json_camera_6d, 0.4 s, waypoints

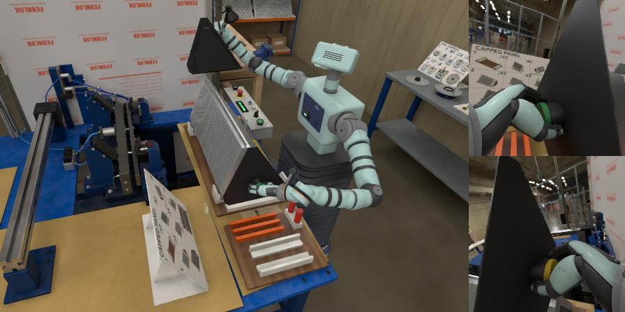R -127 -556 1678, 25 90 -35, -95 16 -26, 38, tips 14 14 104, 17 65 105, 3 64 106. L 93 115 1236, -30 -12 95, 95 -16 28, 38, tips 14 -14 105, 18 -65 105, 4 -65 105. Base. Camera 1984, 5 -78 -62
{"right": {"position": [-0.127, -0.556, 1.678], "rotation": [0.182, -0.398, -0.899, -0.951, 0.160, -0.263], "gripper": 0.038, "thumb": [0.014, 0.014, 0.104], "index": [0.017, 0.065, 0.105], "middle": [0.003, 0.064, 0.106]}, "left": {"position": [0.093, 0.115, 1.236], "rotation": [-0.120, -0.979, -0.164, 0.945, -0.164, 0.283], "gripper": 0.038, "thumb": [0.014, -0.014, 0.105], "index": [0.018, -0.065, 0.105], "middle": [0.004, -0.065, 0.105]}, "base": [0.000, 0.000, 0.000]}

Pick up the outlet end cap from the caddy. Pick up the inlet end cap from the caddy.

{"right": {"position": [-0.140, -0.525, 1.759], "rotation": [0.168, -0.387, -0.907, -0.954, 0.167, -0.248], "gripper": 0.023, "thumb": [0.017, 0.046, 0.094], "index": [0.017, 0.045, 0.100], "middle": [0.004, 0.053, 0.103]}, "left": {"position": [0.103, 0.106, 1.277], "rotation": [-0.135, -0.980, -0.146, 0.945, -0.172, 0.278], "gripper": 0.023, "thumb": [0.017, -0.047, 0.093], "index": [0.017, -0.044, 0.100], "middle": [0.004, -0.054, 0.102]}, "base": [0.000, 0.000, 0.000]}
